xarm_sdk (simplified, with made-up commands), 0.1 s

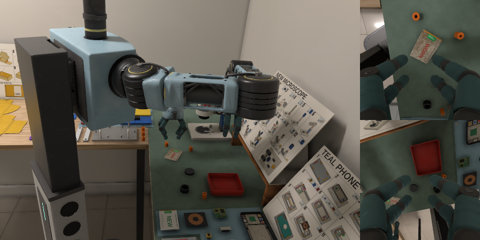R 431 -238 1028, 0 0 -100, -70 -71 0, 27, tips 19 -21 131, 19 22 131, -19 21 131, -19 -22 131. L 362 9 911, 0 0 -100, 87 -50 0, 36, tips 18 26 131, 19 -26 131, -19 -26 131, -19 26 131. Base. Camera -297 -841 1530, 56 69 -46, 79 -60 7
right.set_servo_cartesian([430.6, -238.4, 1028.4, -179.8, 0.0, -44.8])
right.set_gripper_position(204)
right.move_thumb(18.6, -21.2, 131.2)
right.move_index(18.6, 21.8, 130.9)
right.move_middle(-18.6, 21.0, 130.6)
right.move_ring(-18.6, -21.5, 131.3)
left.set_servo_cartesian([361.8, 8.8, 911.2, 180.0, -0.3, 60.1])
left.set_gripper_position(272)
left.move_thumb(18.4, 26.0, 131.1)
left.move_index(18.6, -26.0, 130.9)
left.move_middle(-18.6, -25.8, 131.1)
left.move_ring(-18.6, 25.7, 131.0)
base.move(0.0, 0.0, 0.0)

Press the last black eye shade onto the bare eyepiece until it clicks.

right.set_servo_cartesian([431.6, -237.9, 1028.0, -179.8, 0.0, -44.7])
right.set_gripper_position(205)
right.move_thumb(18.6, -21.1, 131.3)
right.move_index(18.6, 22.4, 130.7)
right.move_middle(-18.6, 20.9, 130.6)
right.move_ring(-18.6, -21.4, 131.3)
left.set_servo_cartesian([362.8, 9.1, 910.7, 179.9, -0.2, 60.1])
left.set_gripper_position(270)
left.move_thumb(18.4, 26.1, 131.1)
left.move_middle(-18.6, -26.2, 131.0)
left.move_ring(-18.6, 25.4, 130.9)
base.move(-24.8, -49.8, 0.0)
